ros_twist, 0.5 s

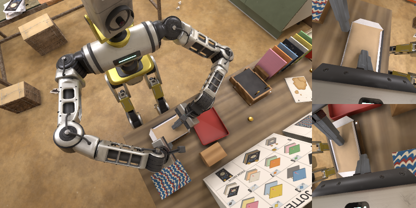R 469 20 53, -22 38 -90, 98 10 -19, 0. L 395 83 48, 7 -64 -76, -99 -10 0, 0. Base. Camera 551 -19 806, -38 8 -92, 40 91 -8

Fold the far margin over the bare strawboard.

right_twist: {linear: {x: -0.031, y: -0.003, z: -0.015}, angular: {x: 0.04, y: -0.35, z: 0.00}}
right_gripper: {position: 0.000}
left_twist: {linear: {x: 0.000, y: 0.000, z: 0.000}, angular: {x: 0.00, y: 0.00, z: 0.00}}
left_gripper: {position: 0.000}
cmd_vel: {linear: {x: 0.000, y: 0.000}, angular: {z: 0.000}}
